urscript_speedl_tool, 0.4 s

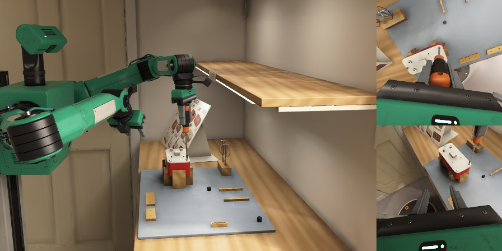R -184 325 1402, 20 64 74, 96 1 -27, 46. L -14 310 1524, 3 100 1, -45 2 -89, 32. Base. Camera 577, 0 21 98, 100 1 0

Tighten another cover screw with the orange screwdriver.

speedl(in_tool([0.000, 0.000, 0.000, 0.00, 0.00, 0.00]), a=5) # right
rq_move(148) # right
speedl(in_tool([0.001, 0.002, 0.000, 0.00, 0.00, -2.06]), a=5) # left
rq_move(202) # left
set_base([0.000, 0.000, 0.000])
